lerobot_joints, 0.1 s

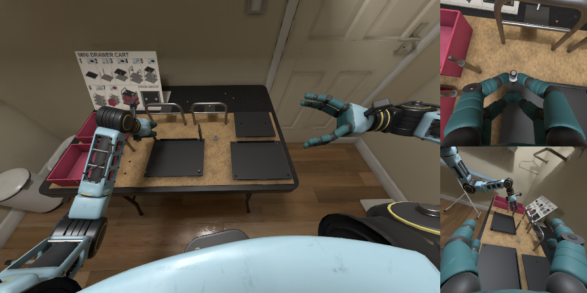R joints 42 115 -66 114 10 68 133, 365 -315 307, 33 93 -16, 90 -25 36, 112, tips 19 -66 131, 19 66 131, -19 66 131, -19 -66 131. L joints 27 19 -19 101 18 -89 109, 591 206 122, 54 -4 -84, -5 -100 1, 7, tips 18 11 130, 19 -13 130, -19 -6 130, -19 3 130. Torso joints 651. Base. Camera 124 -15 601, 57 -11 -82, -19 -98 0
{"right_j1.pos": 41.7, "right_j2.pos": 115.3, "right_j3.pos": -66.3, "right_j4.pos": 114.1, "right_j5.pos": 10.1, "right_j6.pos": 67.8, "right_j7.pos": 133.1, "right_grip.pos": 100, "right_thumb_x.pos": 18.6, "right_thumb_y.pos": -65.8, "right_thumb_z.pos": 131.2, "right_index_x.pos": 18.6, "right_index_y.pos": 65.7, "right_index_z.pos": 131.2, "right_middle_x.pos": -18.6, "right_middle_y.pos": 65.7, "right_middle_z.pos": 131.2, "right_ring_x.pos": -18.6, "right_ring_y.pos": -65.7, "right_ring_z.pos": 131.2, "left_j1.pos": 27.2, "left_j2.pos": 19.3, "left_j3.pos": -18.7, "left_j4.pos": 101.1, "left_j5.pos": 18.4, "left_j6.pos": -88.5, "left_j7.pos": 109.2, "left_grip.pos": 6, "left_thumb_x.pos": 18.3, "left_thumb_y.pos": 10.9, "left_thumb_z.pos": 130.0, "left_index_x.pos": 18.6, "left_index_y.pos": -12.5, "left_index_z.pos": 130.3, "left_middle_x.pos": -18.6, "left_middle_y.pos": -6.5, "left_middle_z.pos": 130.1, "left_ring_x.pos": -18.6, "left_ring_y.pos": 3.3, "left_ring_z.pos": 130.2, "t1.pos": 651.2, "forward.pos": 0.0, "left.pos": 0.0, "turn_left.pos": 0.0}

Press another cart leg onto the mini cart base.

{"right_j1.pos": 41.7, "right_j2.pos": 115.3, "right_j3.pos": -66.3, "right_j4.pos": 114.1, "right_j5.pos": 10.0, "right_j6.pos": 67.8, "right_j7.pos": 133.1, "right_grip.pos": 100, "right_thumb_x.pos": 18.6, "right_thumb_y.pos": -65.8, "right_thumb_z.pos": 131.2, "right_index_x.pos": 18.6, "right_index_y.pos": 65.7, "right_index_z.pos": 131.2, "right_middle_x.pos": -18.6, "right_middle_y.pos": 65.7, "right_middle_z.pos": 131.2, "right_ring_x.pos": -18.6, "right_ring_y.pos": -65.7, "right_ring_z.pos": 131.2, "left_j1.pos": 26.2, "left_j2.pos": 20.2, "left_j3.pos": -19.3, "left_j4.pos": 101.3, "left_j5.pos": 18.6, "left_j6.pos": -86.3, "left_j7.pos": 109.9, "left_grip.pos": 0, "left_thumb_x.pos": 18.4, "left_thumb_y.pos": -9.1, "left_thumb_z.pos": 119.7, "left_index_x.pos": 18.6, "left_index_y.pos": 18.4, "left_index_z.pos": 111.9, "left_middle_x.pos": -18.6, "left_middle_y.pos": 22.3, "left_middle_z.pos": 110.9, "left_ring_x.pos": -18.6, "left_ring_y.pos": -26.0, "left_ring_z.pos": 109.2, "t1.pos": 651.0, "forward.pos": 0.0, "left.pos": 0.1, "turn_left.pos": 0.0}
